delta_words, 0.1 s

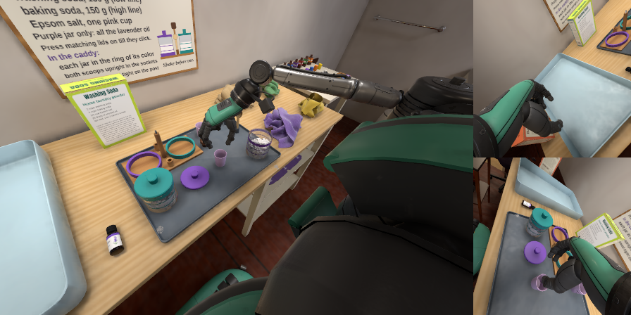R -25 345 377, 0 100 0, -97 0 -23, 40, tips 15 19 124, 24 74 125, 6 75 125, -10 41 66, -22 39 59. L -523 195 -77, 2 100 0, 45 -1 -89, 29, tips 15 -17 124, 15 -78 125, 6 -44 74, -10 -40 66, -22 -39 59. Base. Head -42 42. Camera 494, 6 73 68, 100 -8 0

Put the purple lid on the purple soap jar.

R right 0 open 1t500500500i500500500m500500500r500500500l500500500 L right 0 close 1t500500500i500500500m500500500r500500500l500500500 B500500500
